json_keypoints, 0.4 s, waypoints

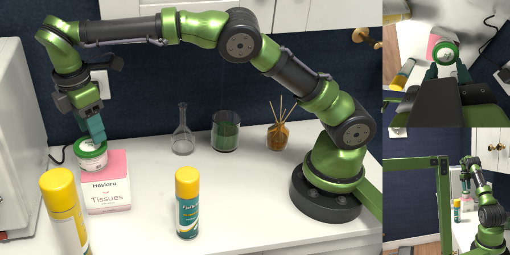R 497 -178 1042, -13 -5 -99, 34 -94 0, 47. Camera 517 498 1516, -27 -76 -59, -94 33 0
{"arm": {"points": [512.7, -172.2, 1161.1, 485.7, -146.7, 1042.2, 508.1, -209.6, 1042.4]}}

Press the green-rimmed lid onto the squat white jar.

{"arm": {"points": [512.7, -112.8, 1189.0, 479.3, -68.2, 1070.0, 515.1, -168.8, 1070.2]}}
